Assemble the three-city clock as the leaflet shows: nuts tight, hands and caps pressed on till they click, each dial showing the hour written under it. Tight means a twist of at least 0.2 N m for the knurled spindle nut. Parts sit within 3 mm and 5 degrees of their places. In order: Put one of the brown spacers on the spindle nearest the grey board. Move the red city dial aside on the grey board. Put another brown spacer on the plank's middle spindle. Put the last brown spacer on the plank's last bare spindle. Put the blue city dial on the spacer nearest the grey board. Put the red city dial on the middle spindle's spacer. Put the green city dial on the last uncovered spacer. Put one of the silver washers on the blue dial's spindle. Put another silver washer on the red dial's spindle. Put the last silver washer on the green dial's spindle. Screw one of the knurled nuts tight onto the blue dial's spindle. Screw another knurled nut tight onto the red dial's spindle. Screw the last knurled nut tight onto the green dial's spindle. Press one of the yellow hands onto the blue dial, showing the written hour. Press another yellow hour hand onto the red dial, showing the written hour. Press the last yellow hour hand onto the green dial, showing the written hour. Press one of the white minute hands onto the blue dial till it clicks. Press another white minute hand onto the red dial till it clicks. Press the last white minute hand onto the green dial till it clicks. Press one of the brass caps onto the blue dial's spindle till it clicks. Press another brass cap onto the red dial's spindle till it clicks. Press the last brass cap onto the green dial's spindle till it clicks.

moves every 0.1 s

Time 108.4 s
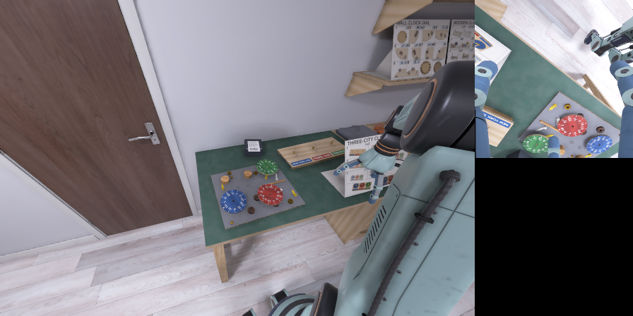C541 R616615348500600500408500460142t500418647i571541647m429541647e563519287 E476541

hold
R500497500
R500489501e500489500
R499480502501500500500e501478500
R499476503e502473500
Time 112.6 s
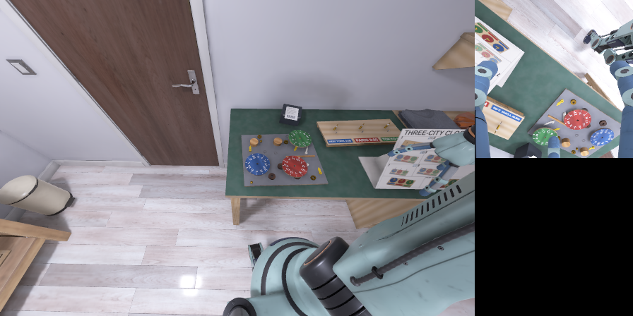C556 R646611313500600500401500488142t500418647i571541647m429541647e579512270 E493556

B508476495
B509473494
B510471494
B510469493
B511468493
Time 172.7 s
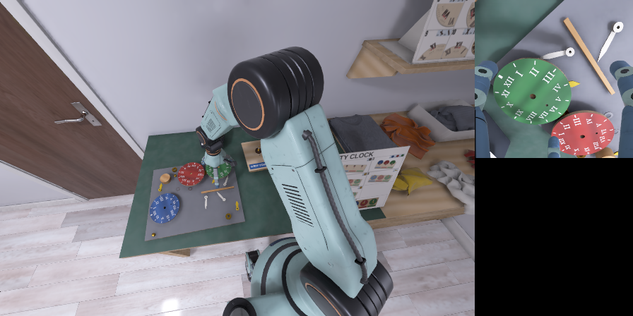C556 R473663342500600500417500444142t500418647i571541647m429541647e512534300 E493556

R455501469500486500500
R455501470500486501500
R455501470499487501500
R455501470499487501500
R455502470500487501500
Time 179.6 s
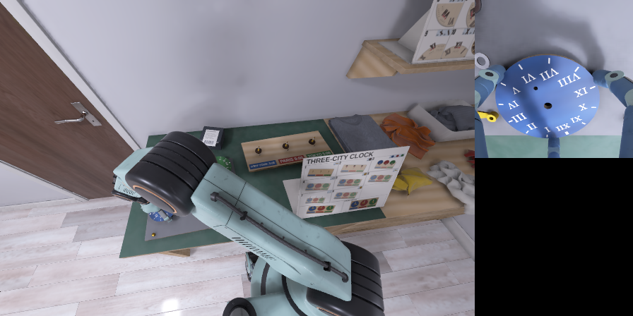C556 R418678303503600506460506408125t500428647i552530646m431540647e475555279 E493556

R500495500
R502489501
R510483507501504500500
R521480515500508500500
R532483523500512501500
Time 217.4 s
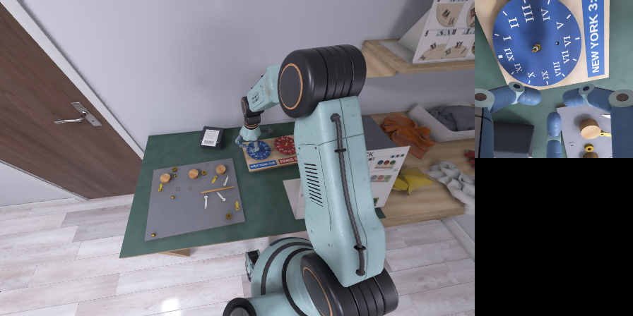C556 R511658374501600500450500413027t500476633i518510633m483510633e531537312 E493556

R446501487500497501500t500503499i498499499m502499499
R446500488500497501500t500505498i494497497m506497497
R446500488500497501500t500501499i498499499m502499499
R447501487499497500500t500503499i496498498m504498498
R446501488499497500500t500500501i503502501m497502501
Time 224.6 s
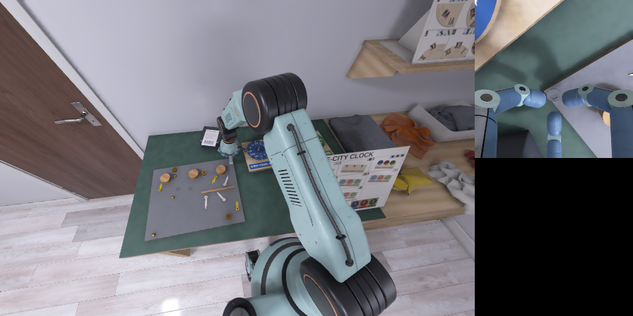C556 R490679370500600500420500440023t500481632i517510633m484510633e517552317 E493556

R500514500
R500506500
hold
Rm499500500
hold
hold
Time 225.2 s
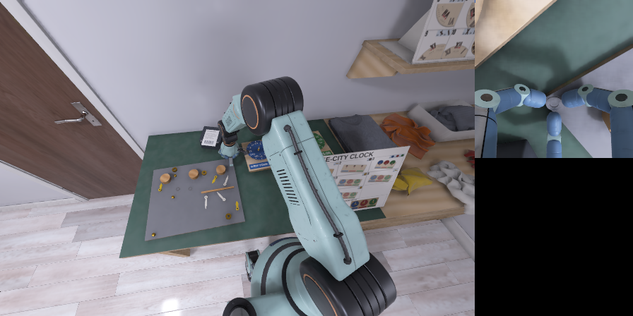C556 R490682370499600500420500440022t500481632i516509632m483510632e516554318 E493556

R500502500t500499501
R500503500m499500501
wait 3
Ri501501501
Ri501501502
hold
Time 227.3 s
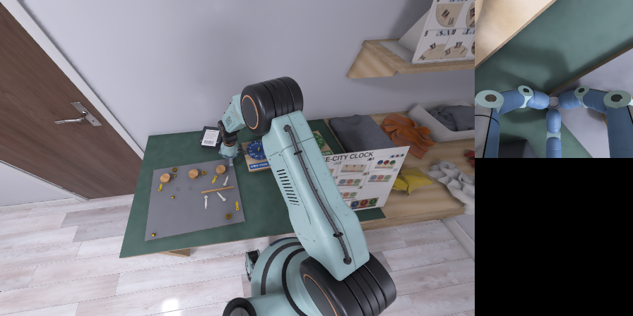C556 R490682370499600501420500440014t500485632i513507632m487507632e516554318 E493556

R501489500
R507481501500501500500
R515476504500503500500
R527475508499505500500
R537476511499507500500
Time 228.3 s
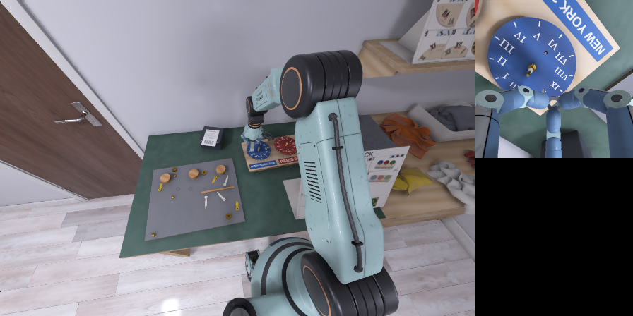C556 R520660379500600500409500459014t500485632i513507632m487507632e535540315 E493556

R530491509500508500500
R518500505500508500500
R507507502500506499500
R501506501500503499500i497498499
hold
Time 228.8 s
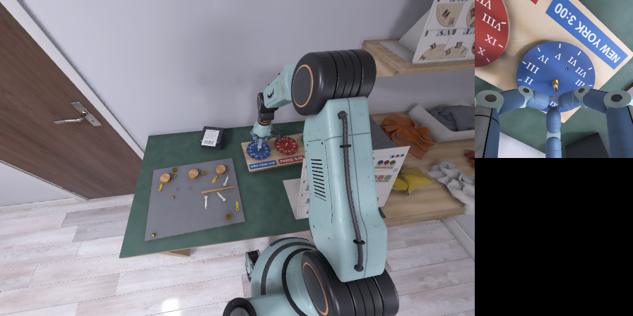C556 R529660381500600500404500471014t500485632i513507632m487507632e540540316 E493556

hold
hold
R499505499i496499498
R499510498
R499517498
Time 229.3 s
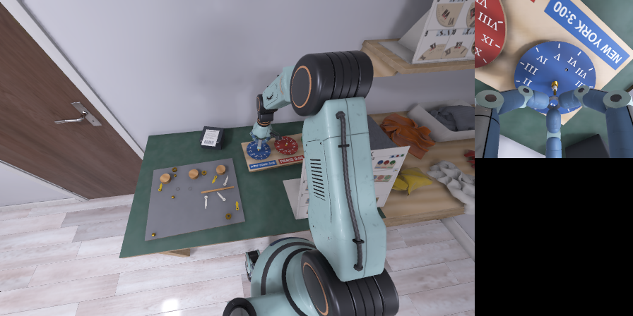C556 R529662381500600500404500471014t500485632i513507633m487507632e539541317 E493556

R499521498
R500519499
R500512500
R500506500
hold
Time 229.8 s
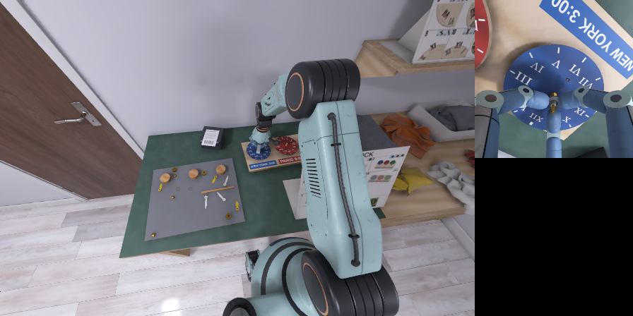C556 R528670380500600500404500471014t500485632i513508633m487507632e539545320 E493556

R500500500
hold
Rt500501500i497498497
R500502500
R500505500
R500506500
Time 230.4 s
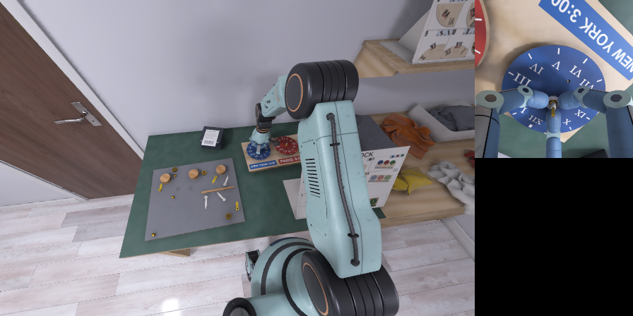C556 R528671380500600500404500471014t500484633i513507632m488507632e538546320 E493556

R500505500
R500505500
R500505500
R500504500
R500500500
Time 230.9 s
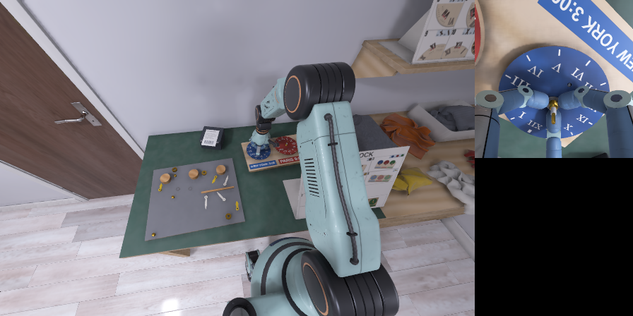C556 R528673380500600500404500471014t500484632i513507632m488507632e538547321 E493556

hold
hold
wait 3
Rt500502499i498498499m502498498
Rt500501499i499499499m501499499
Rt500499500i501500500m499500500
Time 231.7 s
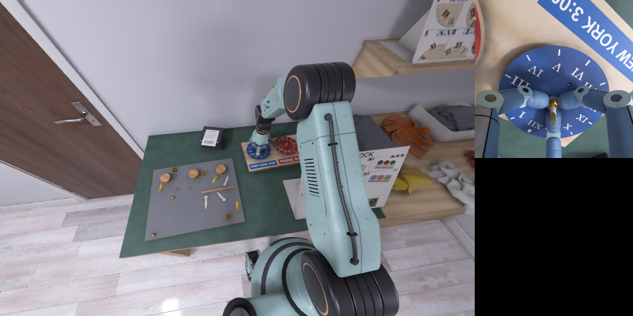C556 R528673380500600500404500471014t500484632i513507632m488507632e538547321 E493556

Rt500497500i502501500m498501500
Rt500496500i504502500m496502500
Ri503502500m497502500
Rt500498500
hold
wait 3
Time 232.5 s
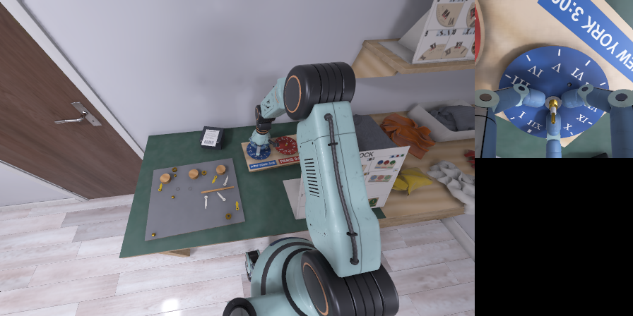C556 R528673380500600500404500471022t500480632i517509632m484509632e538547321 E493556

R500496500
R500490500
R499480499500499500500m499501500
R496471497500497500500
R483472491500495500500i501501500
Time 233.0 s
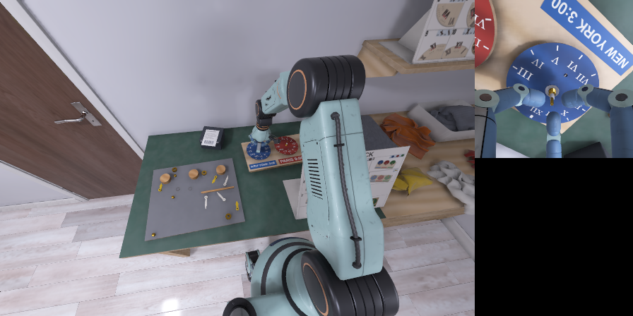C556 R528665380500600500405500469023t500480632i517509632m483509632e538542317 E493556

R467481483500493500500i501501501
R456491477499491500500
R454499475499491500500
R454503476500491500500
R453505476500490500500
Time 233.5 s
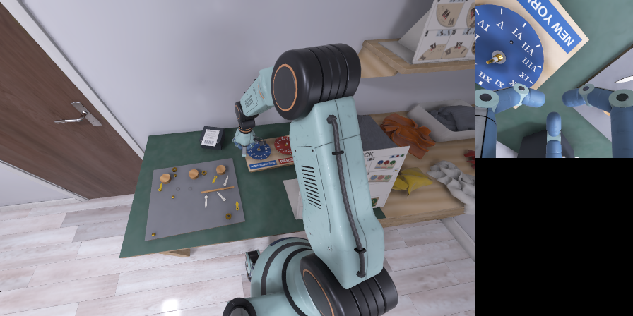C556 R505660368500600500411501454024t500480632i517510633m483510632e528536310 E493556

R452505475499489501500
R453505475499489501500
R453505475500488500500
R454505476500488500500
R453504476500488501500
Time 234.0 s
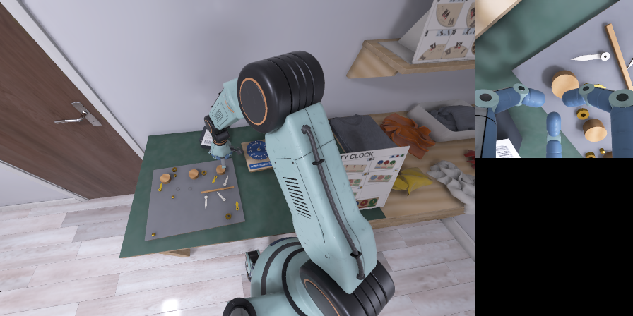C556 R479663355501600500423501436024t500480632i518510633m483510632e514538305 E493556

R452504475500488501500
R453505475500489501500
R453505475500489501500
R454504476500489500500
R453505476499489500500
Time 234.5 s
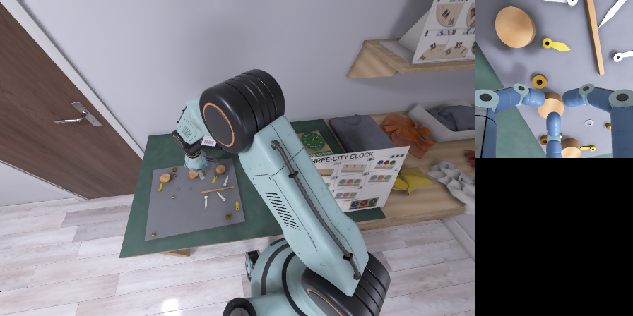C556 R453665341501600500439501421024t500480632i518510633m483510632e500542298 E493556

R452505476499489501500
R453505475500490501500
R458506477500491501500
R464507481500491501500
R476509488500492501500
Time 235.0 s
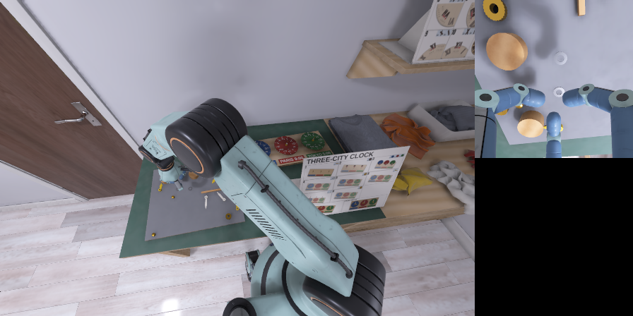C556 R429669328500600500455500411024t500480632i518510633m483510632e486551292 E493556

R490511495500494501500
R498509499500496501500
hold
R500500500500500500500
hold
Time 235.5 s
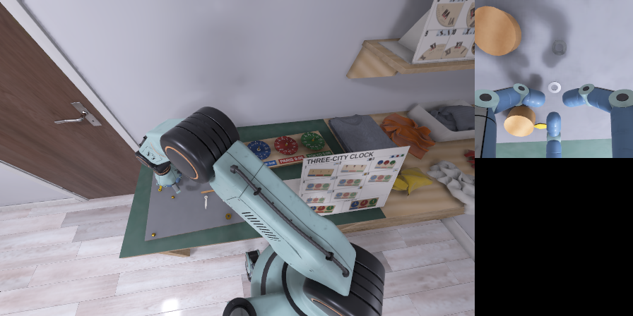C556 R427672327500600500461500408024t500480632i517510633m483510632e484553292 E493556

R500500500t500501500i499500500
R500504500
R500508500
R500515500
R500521500
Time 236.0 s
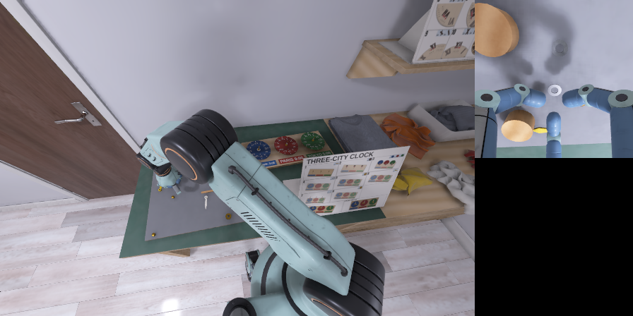C556 R427675327500600500461500408023t500481632i517510633m483510632e483556293 E493556

R500520500
R501515500
R500508500
hold
hold
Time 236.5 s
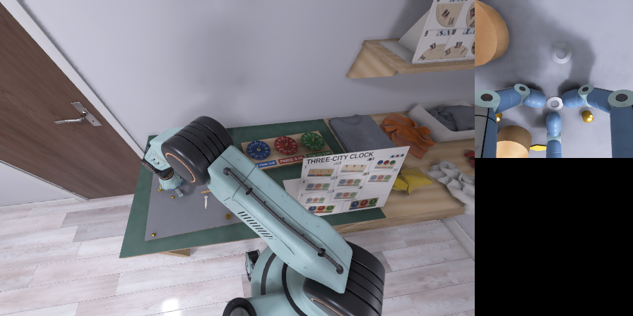C556 R427682327500600500461500408022t500481632i517510632m483509632e481560294 E493556

hold
R500502499m500500501
Ri501500501
R500503500t500499501
hold
hold
Rm500501501
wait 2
Rt500504501i496498501m504498501
hold
Rt500504500i496498500m504498500
Rt500504500i496498500m504498500
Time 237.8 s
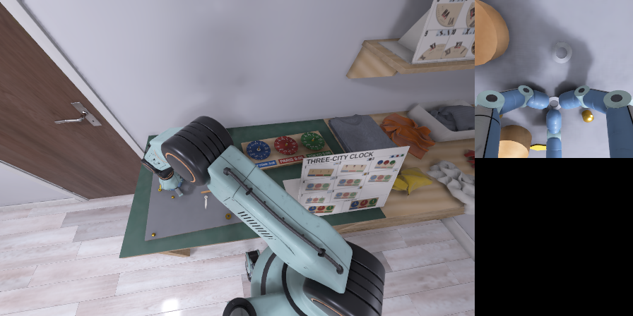C556 R426682327500600500461500408014t500485632i513508632m487507632e481560294 E493556

Rt500504500i496498500m504498500
R501504499t500500499i498499499m502499499
Rt500501498i496498497m504498497
R500504499
hold
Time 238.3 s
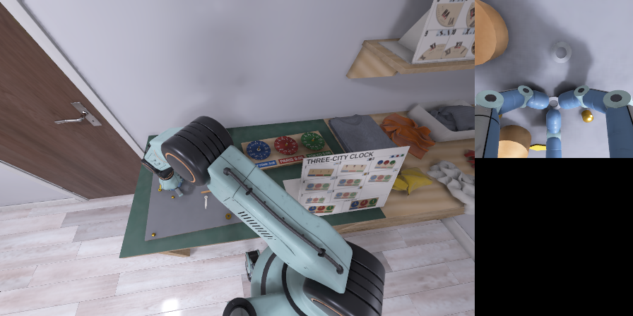C556 R426682327500600500461500408014t500485632i513507632m487507632e481560294 E493556

R501503500m503499498
hold
hold
R500494500
R502488500
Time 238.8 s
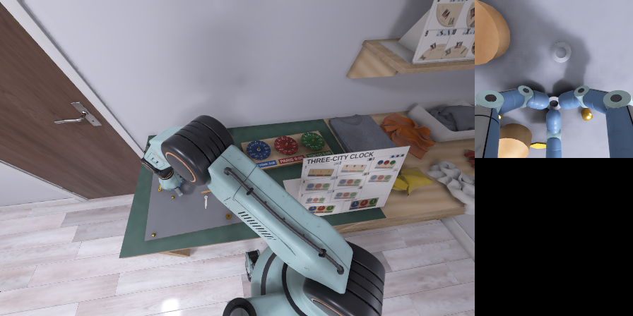C556 R427680327500600500461500408014t500485632i513507632m487507632e482559294 E493556

R512482502500502500500i497498498
R524480505500504500500
R537483508500506500500
R547489510499507499500
R552492511499508499500
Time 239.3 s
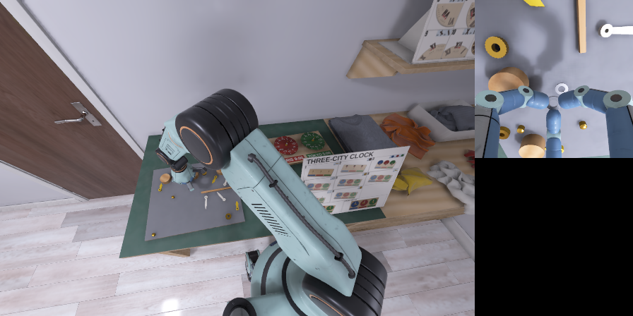C556 R445672331500600500452500412014t500485632i513507632m487507632e492547295 E493556

R553494512500509499500
R552494512500509499500
R552494511500510500500
R552494511500511500500i497499498m503499499
R553494512500511499500t500501499
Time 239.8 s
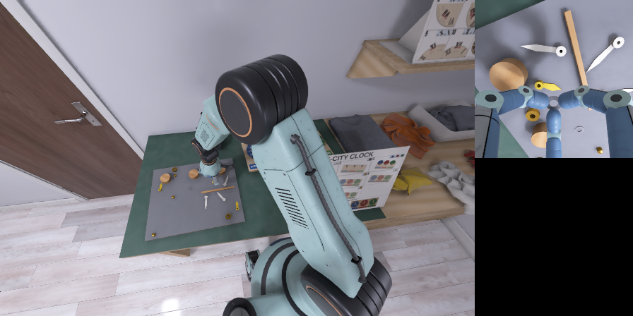C556 R474669337499600500436499423014t500485632i513507632m487507632e508536299 E493556

R552494512500511499500
R551494511500511499500
R551494512499512499500t500502499m503498498
R551494515500512499500
R549494520500512499500
